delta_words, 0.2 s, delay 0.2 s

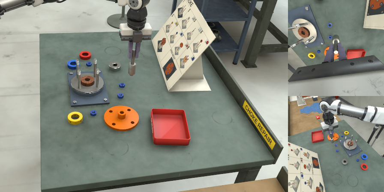R 28 707 1131, 0 100 -1, 97 0 23, 14. Base. Camera 896, 6 62 78, 100 -10 0

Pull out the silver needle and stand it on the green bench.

R right 5 down 53 tipaway 0 close 14
